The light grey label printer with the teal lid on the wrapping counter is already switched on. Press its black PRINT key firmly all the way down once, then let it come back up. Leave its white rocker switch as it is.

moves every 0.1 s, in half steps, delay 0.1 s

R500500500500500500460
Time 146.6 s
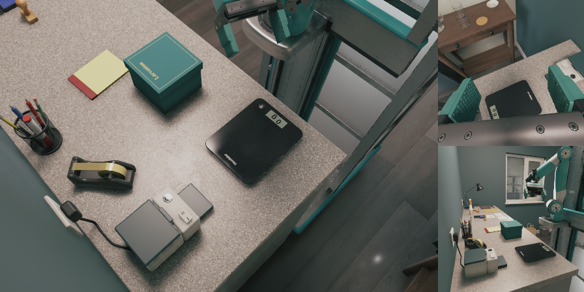C563 R518627366532550419410491458094e547562436

R494508494500504500460
R482522482502508498460
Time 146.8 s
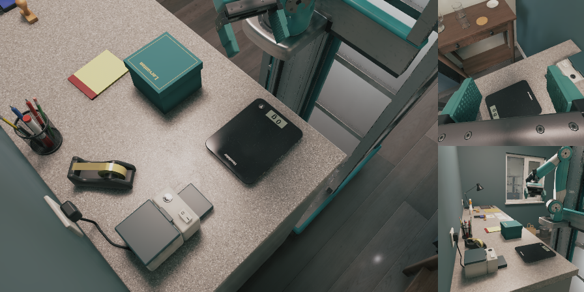C563 R518627366532550419409491459080e547562436

R471536467502514498460
R457550455502520496460
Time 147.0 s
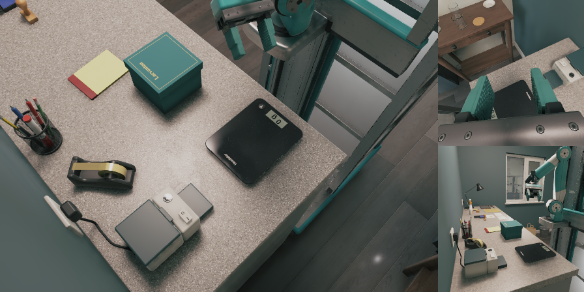C563 R516630364530550419408492462042e545562436

R447558447502524496469
R439564443504528496500
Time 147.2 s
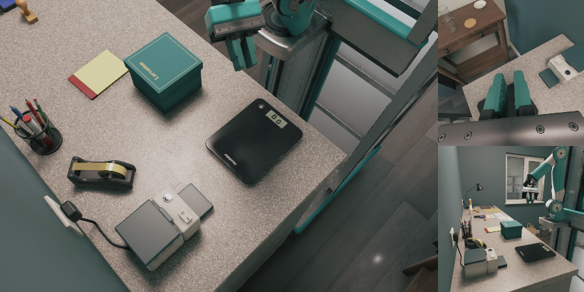C563 R511636359524550417405494469003e539562434

R435568439504530496500
R435570439504530496500
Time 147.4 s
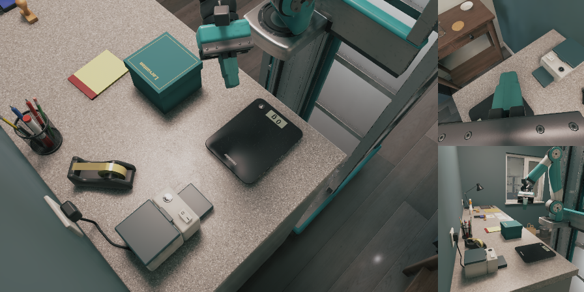C563 R505643353517551416402496478000e531562430

R435570439504530496500
R435570439504530496500
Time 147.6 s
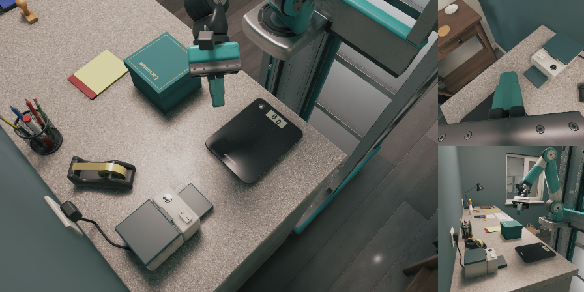C563 R498650346509552415401498488000e523565424

R437568441504530496500
R439570441504530496500
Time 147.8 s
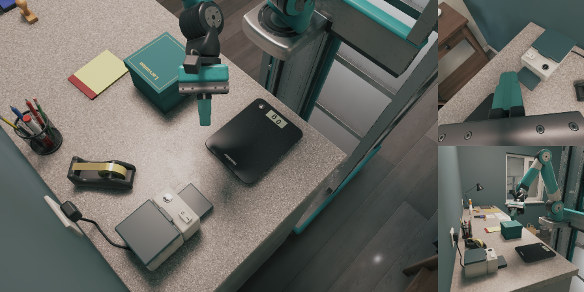C563 R491657340501553415400499498000e516568417

R443574441502530496500
R445578441502530496500
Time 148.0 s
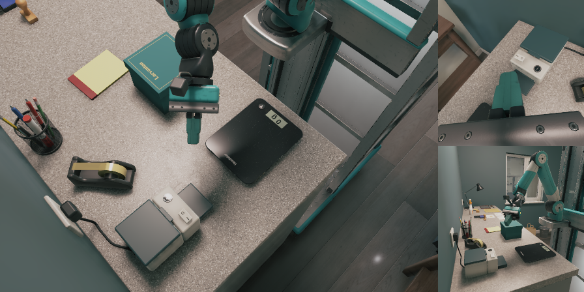C563 R485664334494555416400501508000e510572410

R451576443504528496500
R461568451504524496500
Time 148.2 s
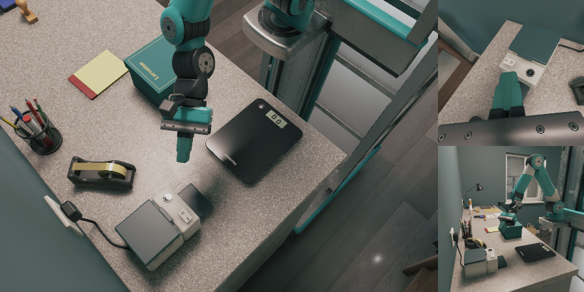C563 R480673328486555418402502518000e506577402

R471556461502520496500
R480542474500516498500
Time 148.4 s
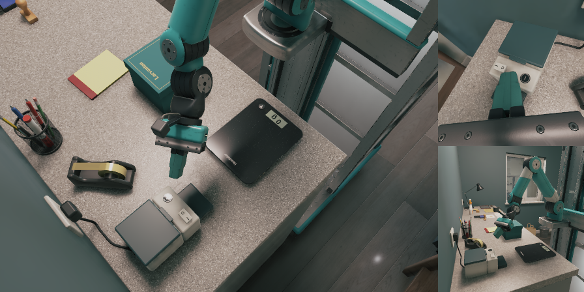C563 R477678324482557420403503524000e503582395

R488526484500510498500
hold
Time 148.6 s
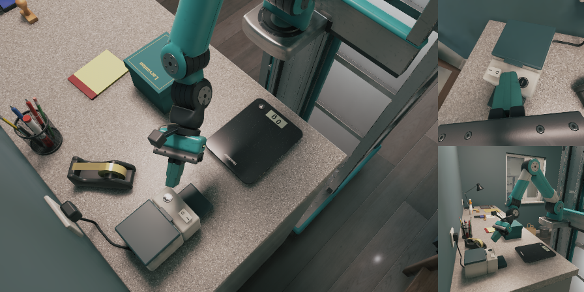C563 R475683321477557421405504531000e502585391

hold
R502500500
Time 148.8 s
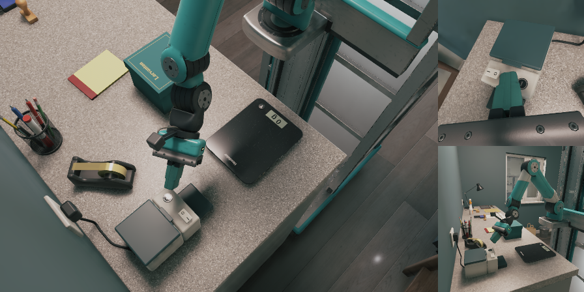C563 R474684320477557421405505532000e502586389

hold
R496510492
R486526482
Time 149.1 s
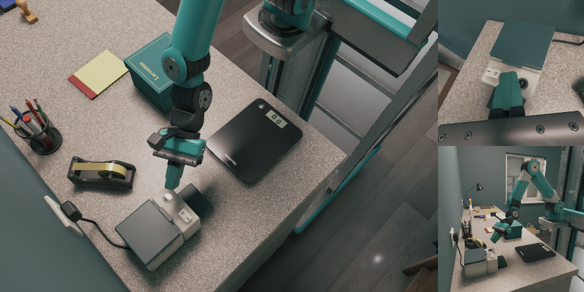C563 R474684320477557421405505532000e502586389

R484536478
R488536482
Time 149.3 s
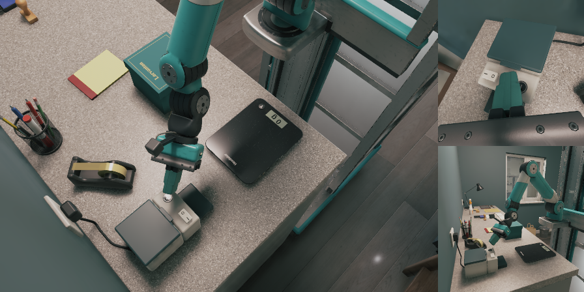C563 R473687318477557421405505532000e501589388

R494530490
R498524496
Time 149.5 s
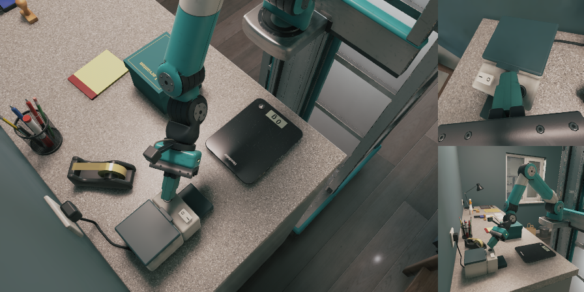C563 R472690317477557421405505532000e499592385

R500516500
R500514500
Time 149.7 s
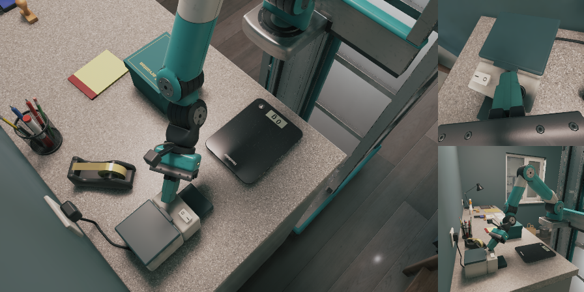C563 R471693316477557421405505532000e498594384

R500514502
hold
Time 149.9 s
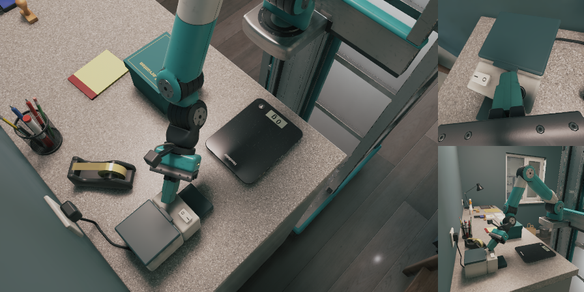C563 R471693316476556421405504532000e497595383

hold
hold
R502502502
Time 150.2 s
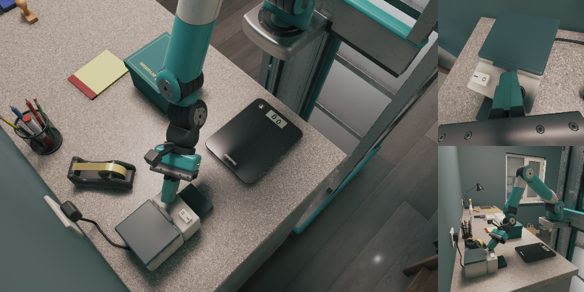C563 R471693316476556421405504532000e497595383

R502488502
R502470502
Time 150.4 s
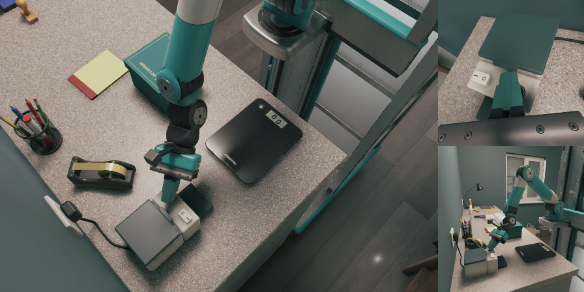C563 R471693316476557421405505532000e497595383

R502454506502500500540
R506440518502500500540
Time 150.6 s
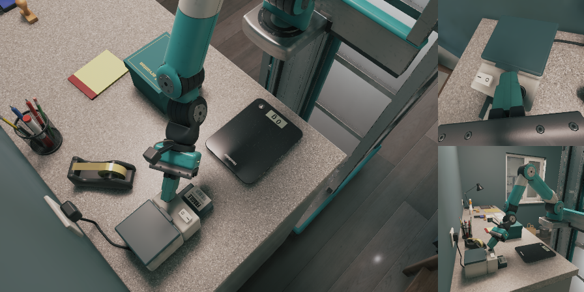C563 R472690317477557421405505532000e499593385

R507432530500500500540
R511434540500500500540
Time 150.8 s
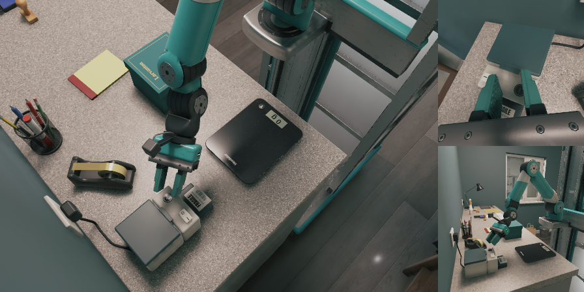C563 R472683319477558422405504532040e501588388

R513442542500500500540
R511452538500500500526
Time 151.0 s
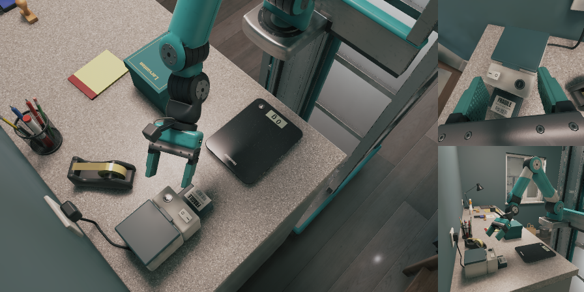C563 R473677323476558422405504532078e504582393

R508468528
R504484516
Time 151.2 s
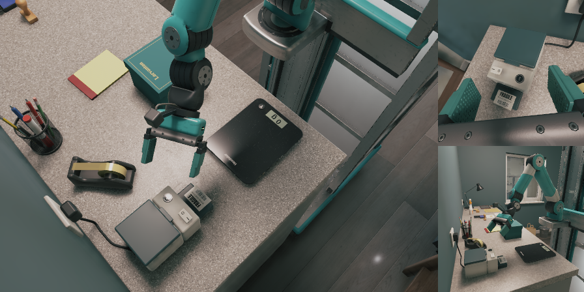C563 R475672327476557422405504532094e507578398

R502494506
hold
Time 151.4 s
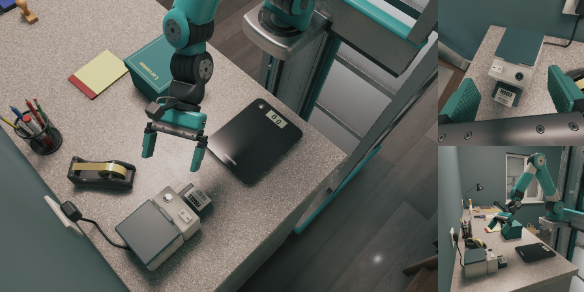C563 R475670328476557422405504532094e509576401

hold
hold
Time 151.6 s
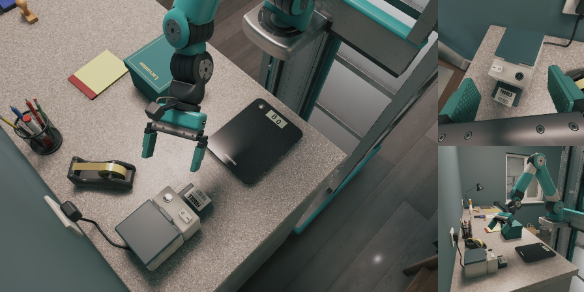C563 R475671328477557422405504532094e509576401

hold
hold
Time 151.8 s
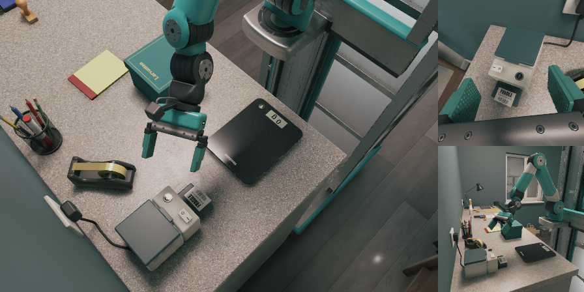C563 R475671328477557422405504532094e509576401

hold
hold
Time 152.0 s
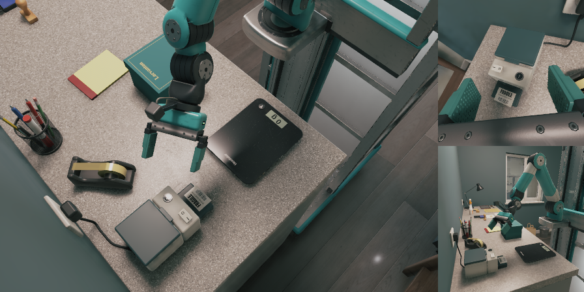C563 R475671328477557422405504532094e509576401

hold
hold
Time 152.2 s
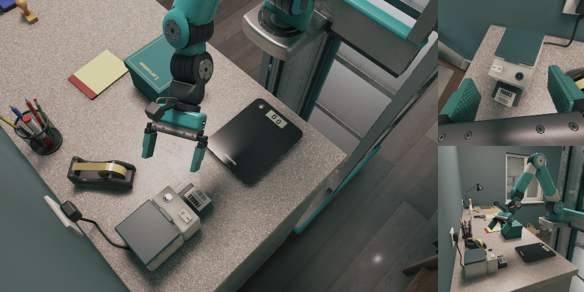C563 R475671328477557422405504532094e509576401

done
